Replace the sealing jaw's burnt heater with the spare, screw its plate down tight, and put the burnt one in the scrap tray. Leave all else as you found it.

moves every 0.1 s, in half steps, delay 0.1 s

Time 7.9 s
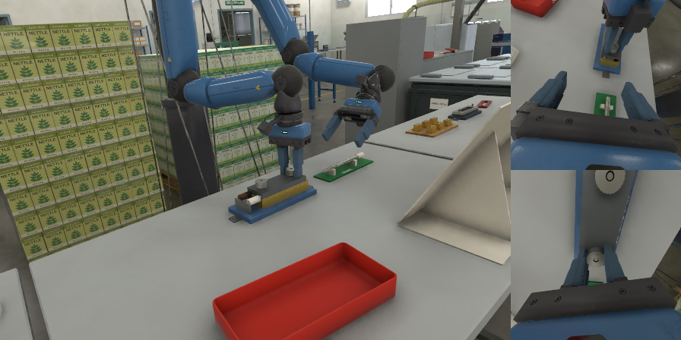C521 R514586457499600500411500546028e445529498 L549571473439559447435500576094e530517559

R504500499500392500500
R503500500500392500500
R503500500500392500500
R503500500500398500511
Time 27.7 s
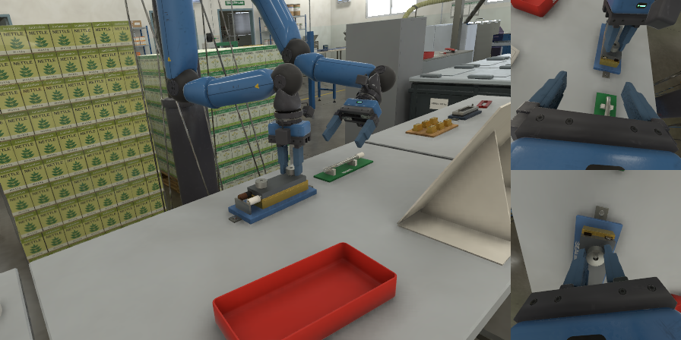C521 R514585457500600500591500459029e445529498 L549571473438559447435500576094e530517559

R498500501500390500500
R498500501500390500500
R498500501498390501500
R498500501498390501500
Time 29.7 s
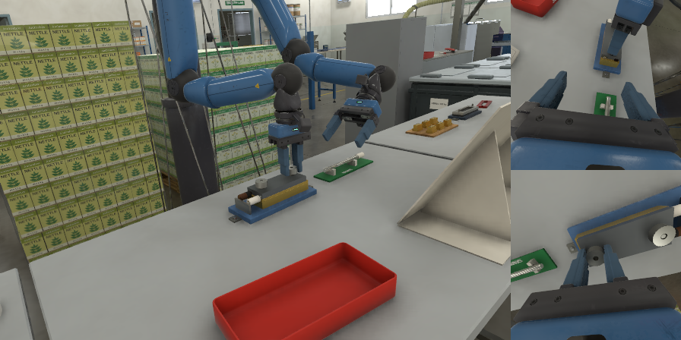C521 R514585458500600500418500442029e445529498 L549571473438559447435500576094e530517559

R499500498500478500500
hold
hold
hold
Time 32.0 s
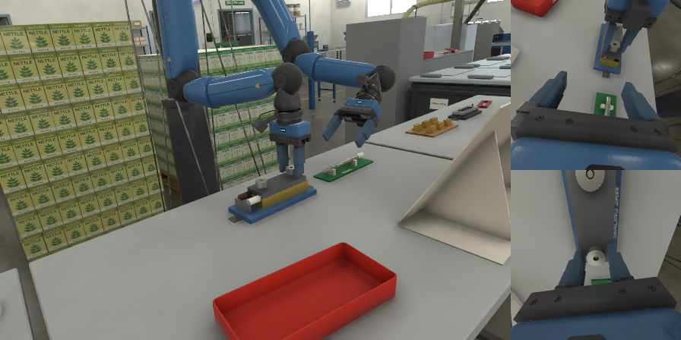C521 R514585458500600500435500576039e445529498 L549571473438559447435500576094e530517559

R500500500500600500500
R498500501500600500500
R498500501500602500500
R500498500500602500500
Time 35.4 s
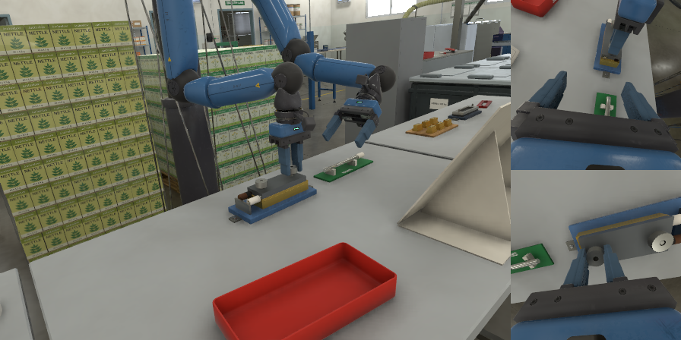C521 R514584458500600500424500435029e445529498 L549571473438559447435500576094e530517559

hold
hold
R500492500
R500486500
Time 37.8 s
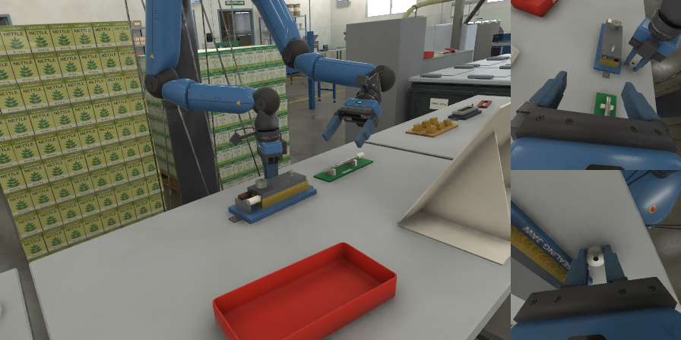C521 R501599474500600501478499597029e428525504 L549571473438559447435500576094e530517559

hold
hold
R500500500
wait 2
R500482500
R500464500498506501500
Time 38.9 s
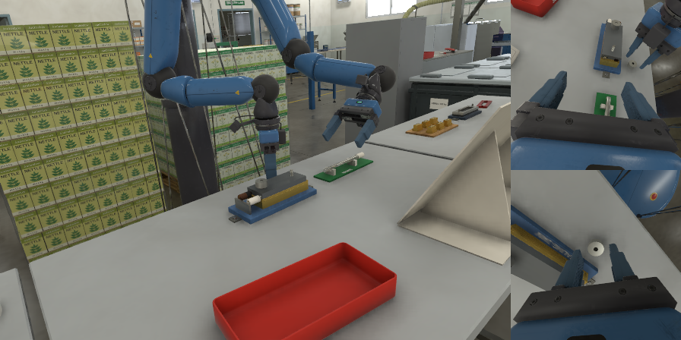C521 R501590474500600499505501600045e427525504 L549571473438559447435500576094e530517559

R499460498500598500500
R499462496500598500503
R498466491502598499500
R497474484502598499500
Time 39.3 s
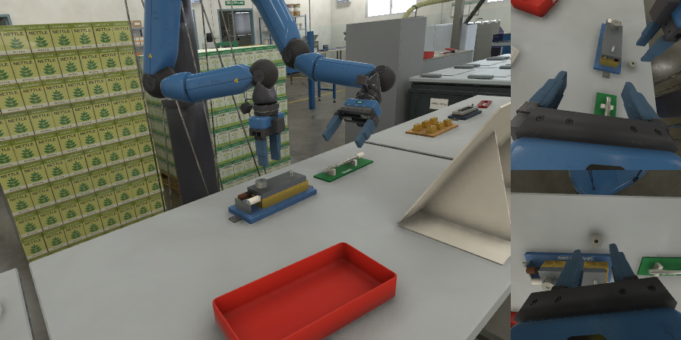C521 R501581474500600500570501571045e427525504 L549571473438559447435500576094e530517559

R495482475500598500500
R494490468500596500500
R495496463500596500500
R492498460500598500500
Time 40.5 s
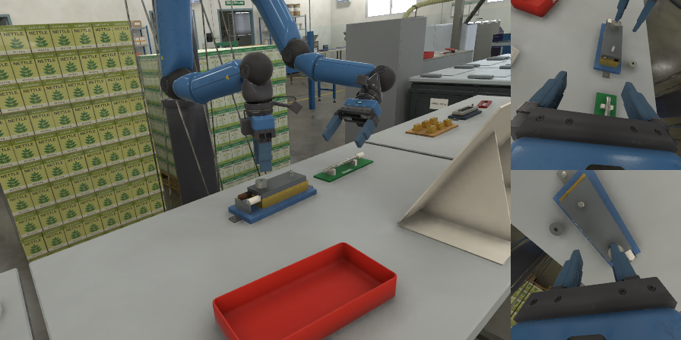C521 R496577450500600500511500401048e440527506 L549571473438559447435500576094e530517559

R493514467498580501500
R496526474498560501500
R498534486500532500500
R499532496
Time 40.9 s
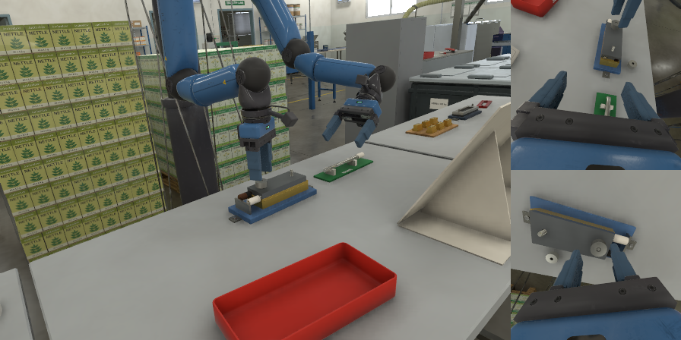C521 R495580443500600500453500412048e444528504 L549571473438559447435500576094e530517559

R498524501
R498514501497500500471
hold
R500500500500500500500
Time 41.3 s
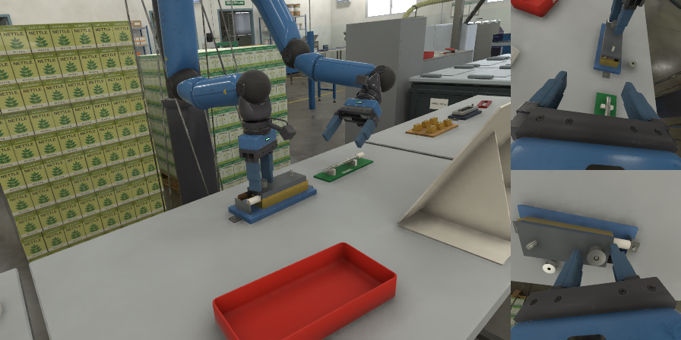C521 R495586442500600500449500414048e444528504 L549571473438559447435500576094e530517559

R500500500
hold
hold
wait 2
R501500502500454500500
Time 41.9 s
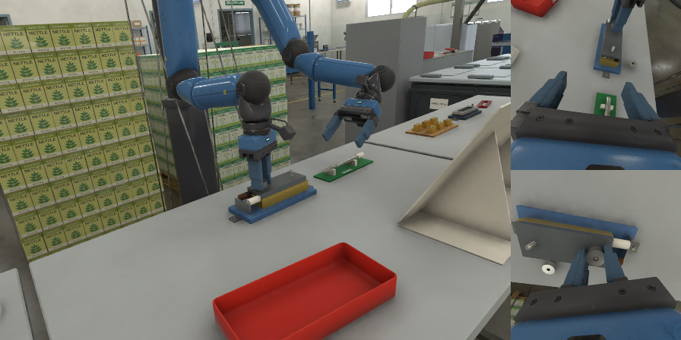C521 R495586442500600500449500414029e444528504 L549571473438559447435500576094e530517559

R501500502500408500500
R501500502500394500500
R501500502501392502500
R501500502501392502500
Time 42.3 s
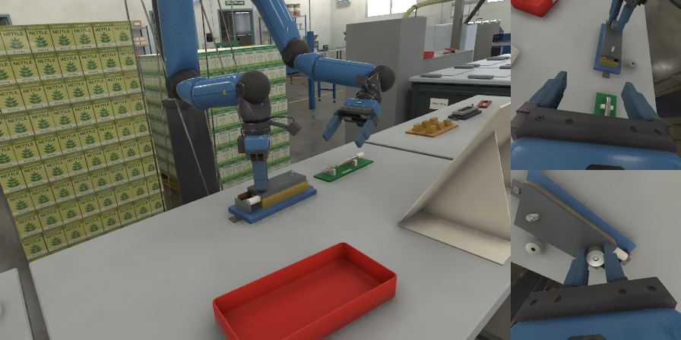C521 R495586442500600500500500400029e444528504 L549571473438559447435500576094e530517559

R501500502500392500500
R501500502500392500500
R501500502501392502500
R501500502501392502500
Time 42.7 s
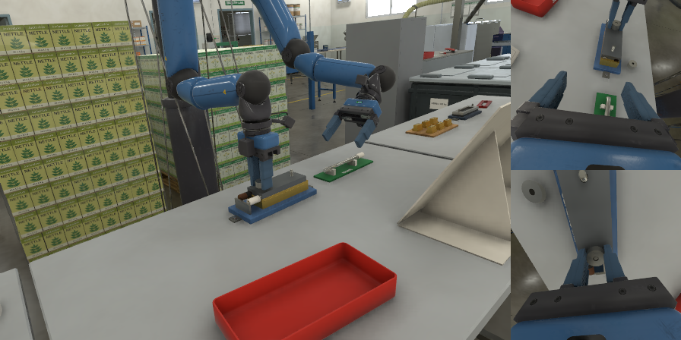C521 R495586442500600499573500432029e444528504 L549571473438559447435500576094e530517559

R501500502501392502500
R501500502501392502500
R501500502501392502500
R500500503501392502500
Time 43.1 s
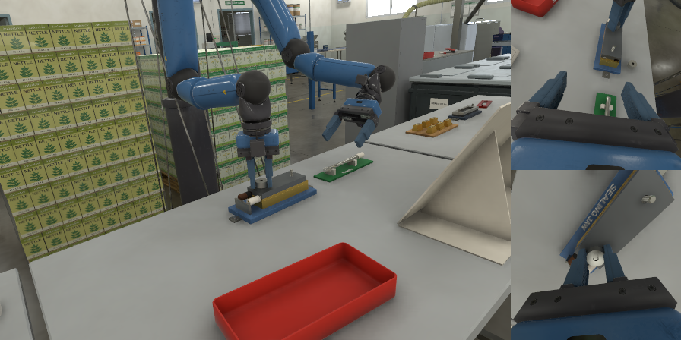C521 R495586442500600500600500507029e444528504 L549571473439559447435500576094e530517559

R500500503500392500500
R500500503500392500500
R501500502500392500500
R501500502500392500500
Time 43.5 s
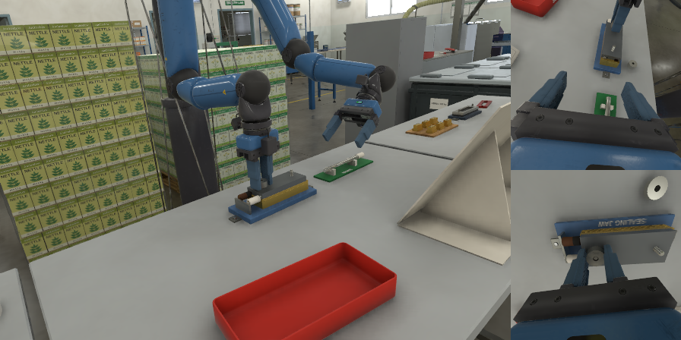C521 R495586442500600500563500578029e444528504 L549571473438559447435500576094e530517559

R501500502498394501500
R501500502498392501500
R501500502500392500500
R501500502500392500500
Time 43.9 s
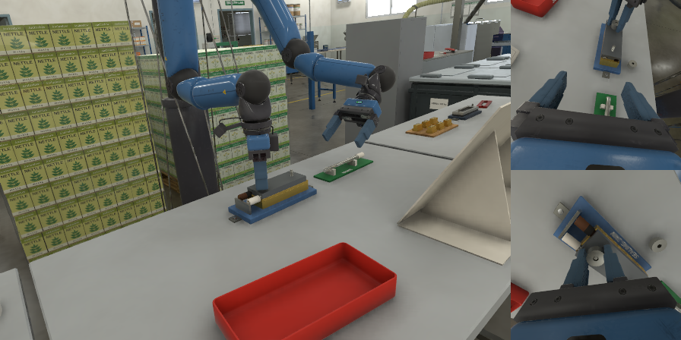C521 R495586442500600500487500599029e444528504 L549571473438559447435500576094e530517559

R501500502500392500500
R501500502500392500500
R501500502500392500500
R501500502500394500500
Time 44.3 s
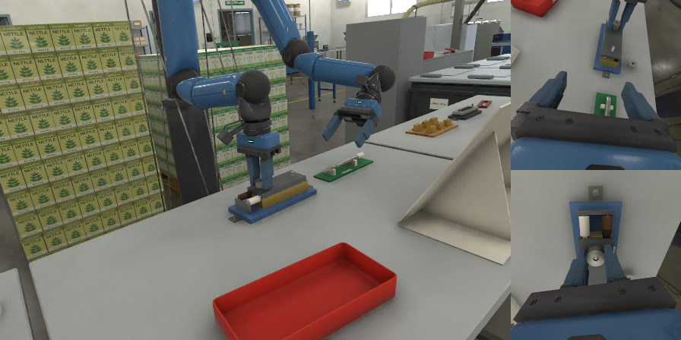C521 R495586442500600500418500558029e444528504 L549571473438559447435500576094e530517559

R501500502498394501500
R501500502498392501500
R501500502501398502510
R501500502501438502500
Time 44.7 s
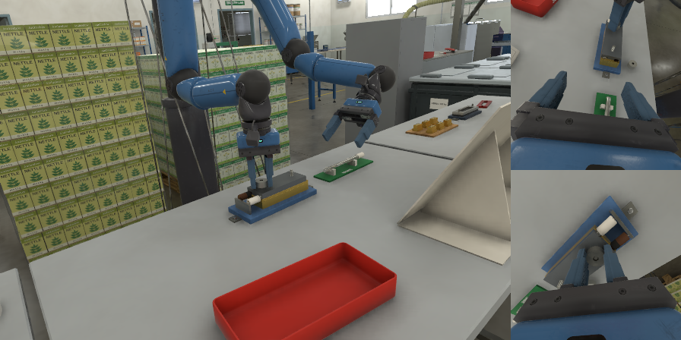C521 R495586442500600499402500480029e444528504 L549571473438559447435500576094e530517559

R501500502500480500500
hold
R501500502500500500500
hold
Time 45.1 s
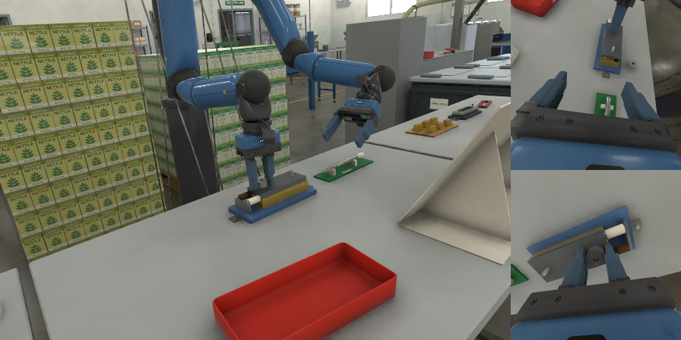C521 R495586442500600500411500454039e444528504 L549571473438559447435500576094e530517559

hold
hold
hold
hold
R499500498
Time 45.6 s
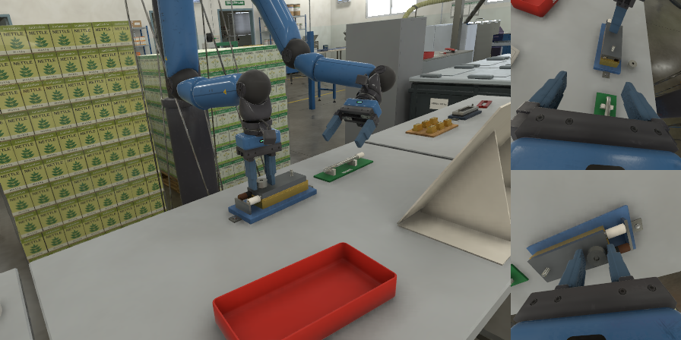C521 R495586442500600500411500454039e444528504 L549571473438559447435500576094e530517559

hold
hold
hold
R500498500500546500500
R498498501500592500500
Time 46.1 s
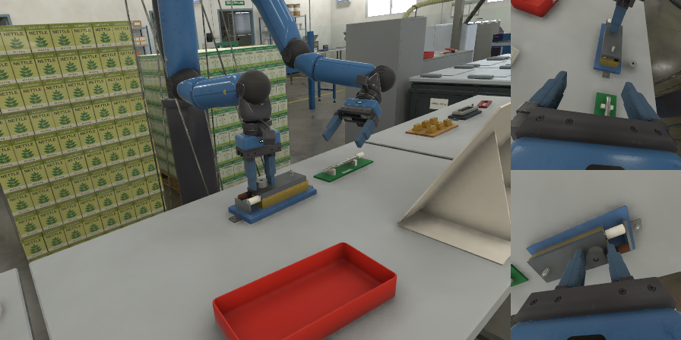C521 R495586442500600500411500454039e444528504 L549571473438559447435500576094e530517559

R498500501500608500500
R500500500500610500500
R500500500500610500500
R500500500500608500500
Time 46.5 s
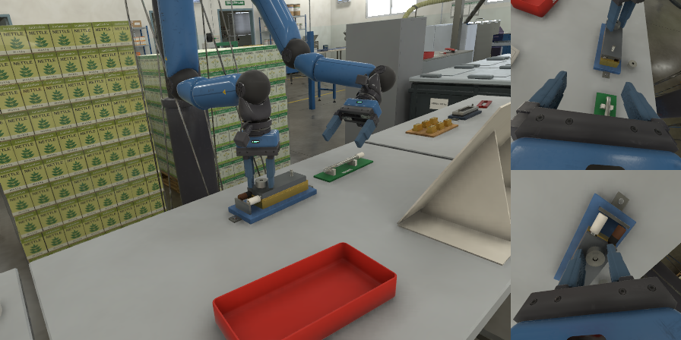C521 R495586442500600500404500529039e444528504 L549571473438559447435500576094e530517559

R500500500500608500500
R500498500500610500500
R500498500500610500500
R500500500500610500500
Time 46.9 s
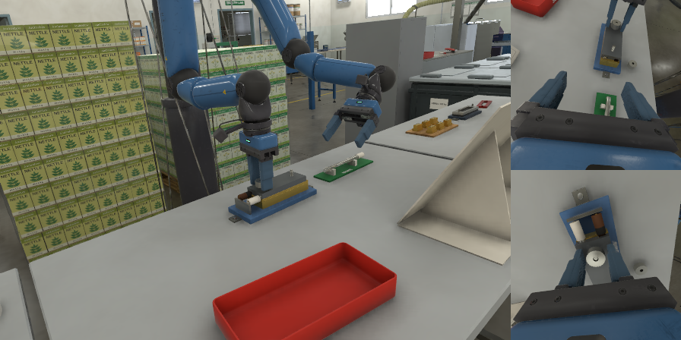C521 R495586442500600500457500590039e444528504 L549571473438559447435500576094e530517559

R500500500500610500500
R500500500500608500500
R500498500500608500500
R498498501500610500500
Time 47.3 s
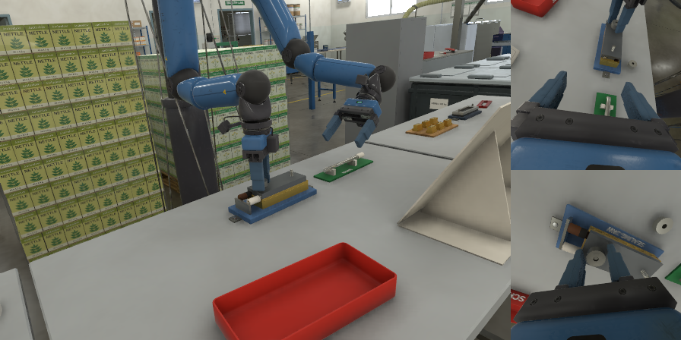C521 R495586442500600500538500593039e444528504 L549571473438559447435500576094e530517559

R498500501500610500500
R500500500500610500500
R500500500500608500500
R500500500499608498500
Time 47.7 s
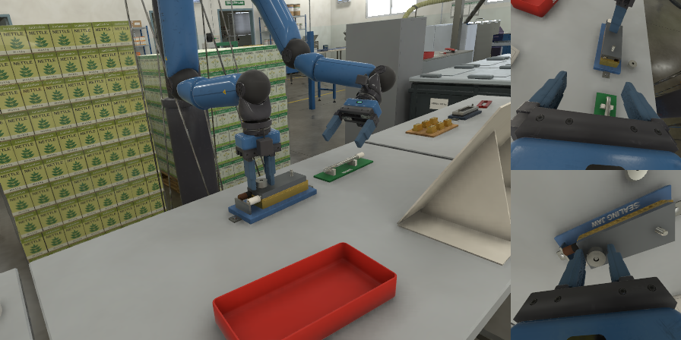C521 R494586442500600500594500534039e444528504 L549571473438559447435500576094e530517559

R500500500499610498500
R500498500500610500500
R500498500500610500500
R500500500500608500500
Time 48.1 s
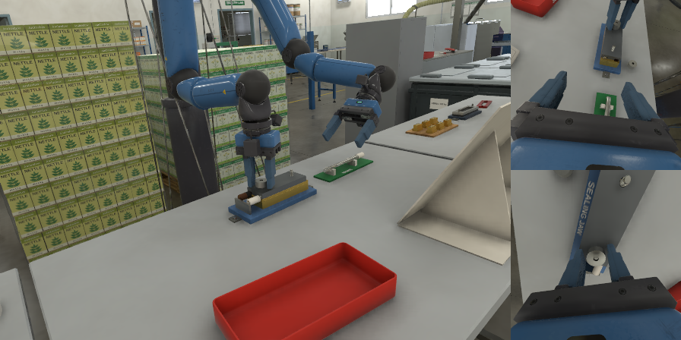C521 R495586442500600500588500453039e444528504 L549571473438559447435500576094e530517559

R500500500500608500500
R500500500500610500500
R498500501499610498500
R498500501499608498500
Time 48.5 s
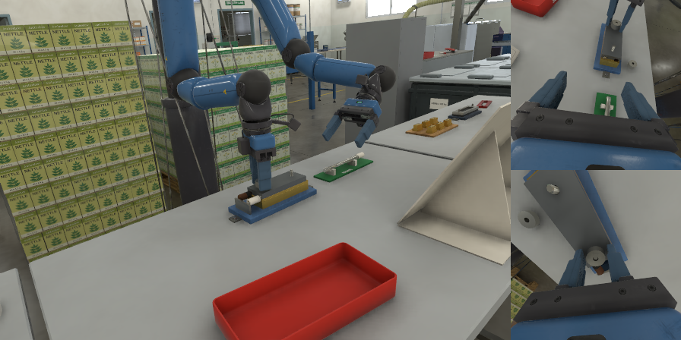C521 R495586442500600500524500403039e444528504 L549571473438559447435500576094e530517559

R500498500500610500500
R500498500500602500481
R500500500500566500500
R500500500500528500500
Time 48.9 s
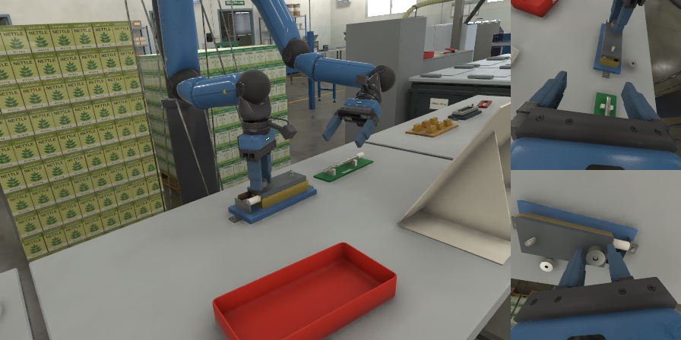C521 R494585442500600500446500416039e444528504 L549571473438559447435500576094e530517559

hold
hold
hold
hold
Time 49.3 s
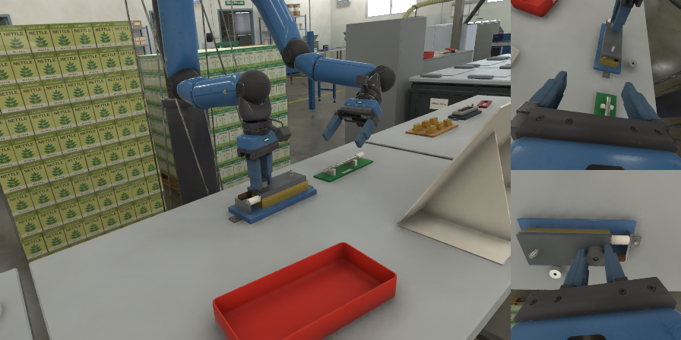C521 R495586442500600500436500423029e444528504 L549571473438559447435500576094e530517559

hold
R500500500500454500500
R500500500500406500500
R500500500500392500500
R500500500500392500500
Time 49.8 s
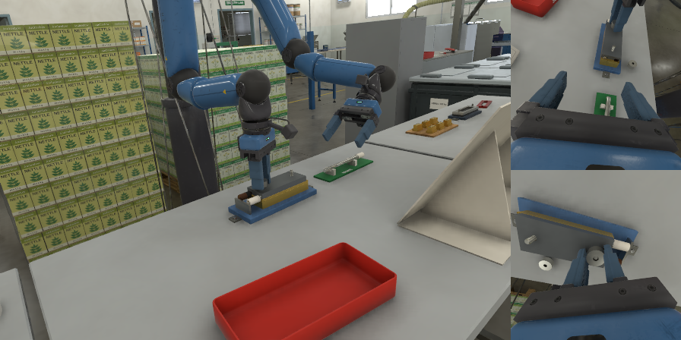C521 R495586442500600500467500406028e444528504 L549571473438559447435500576094e530517559

R500500500500390500500
R500500500500390500500
R500500500500390500500
R498500501500392500500
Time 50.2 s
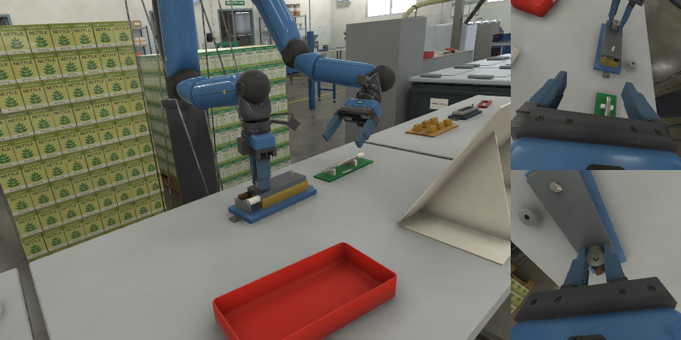C521 R495585442500600500547500412028e444528504 L549571473438559447435500576094e530517559

R498500501500392500500
R498500501500390500500
R498500501500390500500
R498500501500390500500
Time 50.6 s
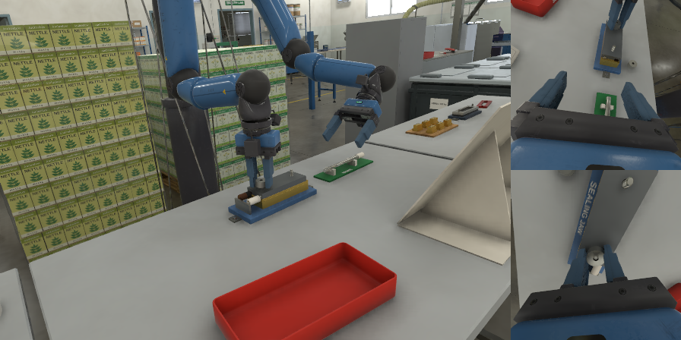C521 R495585442500600500597500476028e444528504 L549571473438559447435500576094e530517559

R498500501498390501500
R498500501498392501500
R498500501500392500500
R498500501501390502500
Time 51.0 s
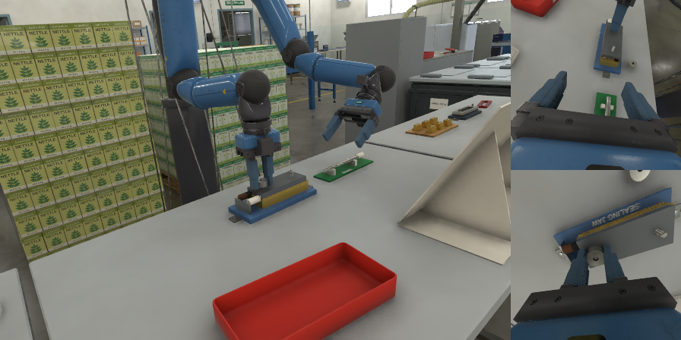C521 R495585442500600500583500556028e444528504 L549571473438559447435500576094e530517559

R498500501500390503500
R498500501498390501500
R498500501498390501500
R498500501498390501500
